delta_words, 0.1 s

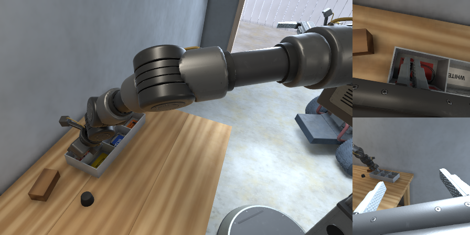R 451 307 892, -100 7 3, 1 -22 98, 110. L -269 631 512, -49 85 21, 41 0 91, 7. Camera 673, 6 66 75, 100 -10 0

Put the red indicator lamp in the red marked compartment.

R right 0 L down 14 tipaway 0 close 1
